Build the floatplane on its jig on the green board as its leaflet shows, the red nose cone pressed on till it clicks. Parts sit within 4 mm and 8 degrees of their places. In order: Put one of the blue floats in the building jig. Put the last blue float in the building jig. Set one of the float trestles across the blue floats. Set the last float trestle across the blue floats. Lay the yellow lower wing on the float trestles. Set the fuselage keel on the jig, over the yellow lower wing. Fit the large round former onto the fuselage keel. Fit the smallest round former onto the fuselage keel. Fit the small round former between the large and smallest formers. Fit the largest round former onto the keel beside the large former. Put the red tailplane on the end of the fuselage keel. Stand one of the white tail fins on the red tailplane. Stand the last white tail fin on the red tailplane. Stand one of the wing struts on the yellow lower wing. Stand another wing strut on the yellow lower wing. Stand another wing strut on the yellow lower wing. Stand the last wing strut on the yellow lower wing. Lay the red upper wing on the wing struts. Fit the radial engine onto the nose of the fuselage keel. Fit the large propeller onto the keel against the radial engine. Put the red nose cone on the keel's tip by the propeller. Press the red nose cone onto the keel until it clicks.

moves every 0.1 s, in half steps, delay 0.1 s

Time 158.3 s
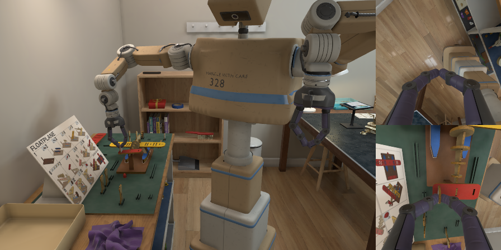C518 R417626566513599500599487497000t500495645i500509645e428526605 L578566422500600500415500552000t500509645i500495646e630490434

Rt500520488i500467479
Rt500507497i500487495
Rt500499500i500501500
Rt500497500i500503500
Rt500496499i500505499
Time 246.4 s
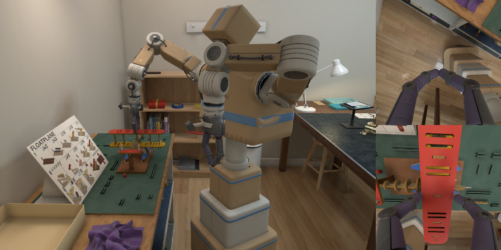C518 R430621609500600500502500600061t500461646i500537647e458512640 L518590443500600500452500588000t500509645i500495646e569514428

R504486501
R502474500t500501500
R502464500
R502462500
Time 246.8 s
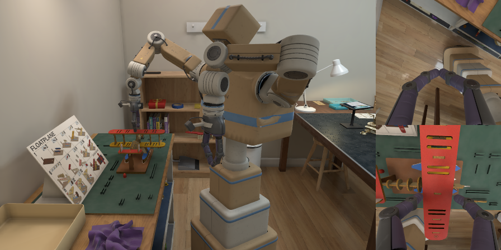C518 R430617609499600500502500600058t500463646i500537647e459511641 L518590443500600500452500588000t500509645i500495646e569514428

R502466502
R502476502
R504486501
hold
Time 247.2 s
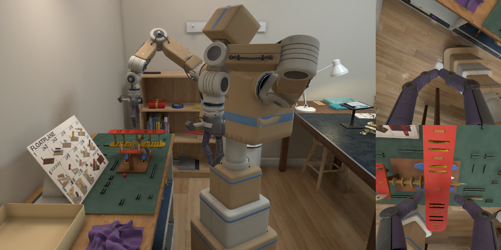C518 R430611609499600500502500600058t500463646i500537647e462507642 L518590443500600500452500588000t500509645i500495646e569514428

R502498500
hold
R502494500 L502494500
R502480500e499484496 L502482500e496484501
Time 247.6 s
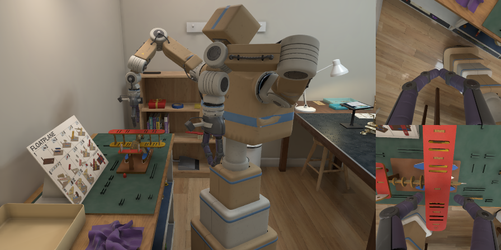C518 R430611609500600501502499600058t500463646i500537647e462507641 L518590443500600500452500588000t500509645i500495646e569514428

R502464500e499464492 L504466503e496468501
R502452500e502448488 L504452503e498456502
R504448503e504448488 L504448501e497456504
R504450501e503452490 L502450500e495458503
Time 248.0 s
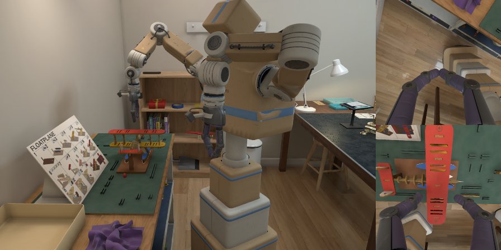C518 R430603609499600501503500600058t500463646i500537647e462500641 L518582444500600500452500588000t500509645i500495646e569507428

R502458500e499458492 L502458500e496460501
R502460500e497460491 L502462500e496462501
R502458500e497458491 L502458500e496460501
R502458500e497456491 L502458500e496460501
